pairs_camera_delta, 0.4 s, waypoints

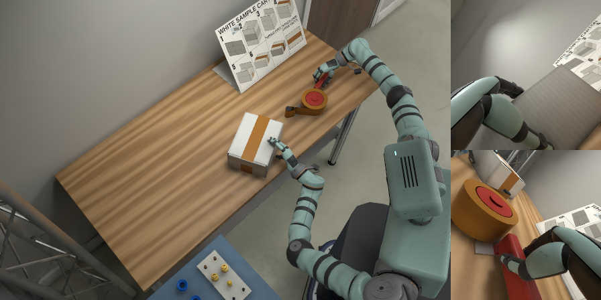R 403 -296 1744, -24 57 78, -95 3 -32, 6, tips 39 29 100, 16 52 107, 4 42 102. L 189 -6 1552, -60 -33 73, 35 72 61, 78, tips 13 6 105, 18 -84 105, 4 -85 105. Base. Camera 1419, -4 -49 -87

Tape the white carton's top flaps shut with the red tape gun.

R: position x=+0 y=+0 z=+1 grip=+55 thumb thumb_x=-31 thumb_y=-35 thumb_z=+1 index index_x=+1 index_y=+22 index_z=-1 middle middle_x=+0 middle_y=+27 middle_z=+4 | L: position x=-1 y=+2 z=+5 rotation rx=-0.6 ry=+0.5 rz=-0.2 grip=-15 thumb thumb_x=+0 thumb_y=+0 thumb_z=-1 index index_x=+0 index_y=+12 index_z=+1 middle middle_x=+0 middle_y=+11 middle_z=+0 | base forward=+0 left=+0 turn_left=+0.0
